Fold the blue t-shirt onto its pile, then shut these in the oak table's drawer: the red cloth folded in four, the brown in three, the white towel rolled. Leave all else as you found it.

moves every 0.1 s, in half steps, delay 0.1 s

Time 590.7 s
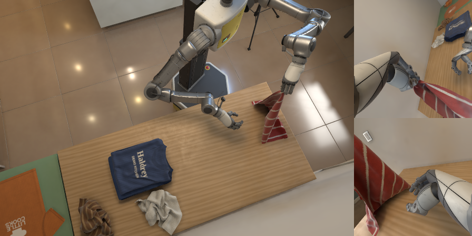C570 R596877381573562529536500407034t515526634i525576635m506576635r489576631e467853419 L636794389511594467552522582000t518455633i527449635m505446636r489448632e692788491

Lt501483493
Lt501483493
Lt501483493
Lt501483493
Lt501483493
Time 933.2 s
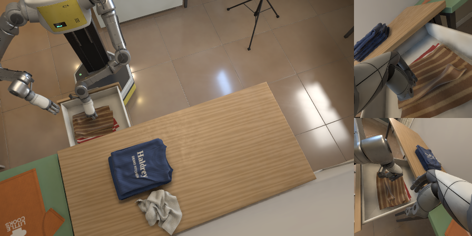C570 R308877401500600500590500457056t513515634i525586635m507587635r489587632e215850458 L353928404500600500467500594000t522452587i519450634m507453580r490457572e412867486

L456510461
L456510461
L456512463e433476470
L456512463e438464464
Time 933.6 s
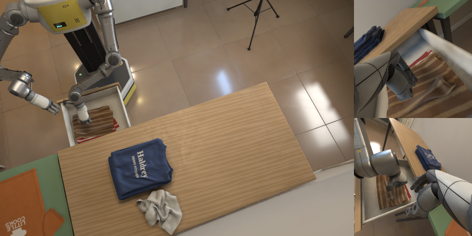C570 R308877401500600500590500457056t513515634i525586635m507587635r489587632e215850458 L343931395500600500467500594000t522452587i519451634m507453580r490457572e398865480

L469514476e453470472
L485516492e471484487
L496518500e481492494
L496520502e480496496
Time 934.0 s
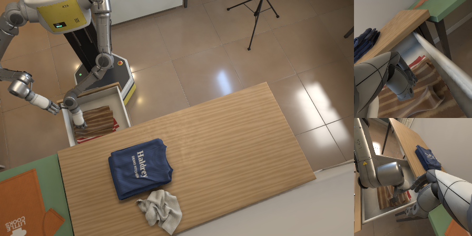C570 R308877401500600500590500457056t513515634i525586635m507587635r489587632e215849458 L336935389500600500467500594000t522452587i519451634m507453580r490457572e388859475

L494522501e478496497
L494520501e476496499
L493512509e486496498
L494502519e502498498
